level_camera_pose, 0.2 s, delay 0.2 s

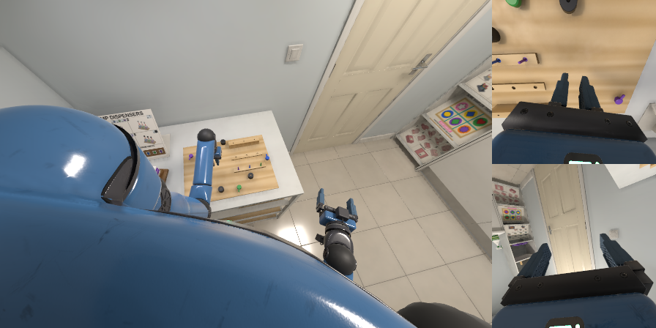R 331 593 184, 35 34 87, -93 0 37, 94. L -173 796 450, 0 100 0, -100 0 1, 24. Base. Camera 908, 0 88 48, 100 0 0
R583648296535534587407500537094 L457699362500600500400500501024 B500500500

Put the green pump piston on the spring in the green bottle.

L481703366500600500402500522024
